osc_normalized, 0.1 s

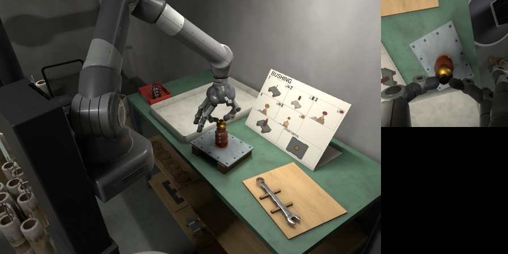R 573 13 182, 0 0 -100, -84 55 0, 18, tips 0 -22 158, 30 99 174, 0 19 160, -30 100 174. Base. Camera -218 -651 885, 56 60 -58, 70 -71 -6

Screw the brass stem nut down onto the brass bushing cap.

[0.003, -0.003, -0.001, 0.000, 0.000, 0.166, 0.76, 0.000, 0.000, 0.000, 0.000, 0.043, -0.029, 0.000, 0.000, 0.000, 0.000, 0.025, -0.018, 0.000, 0.000, 0.000]
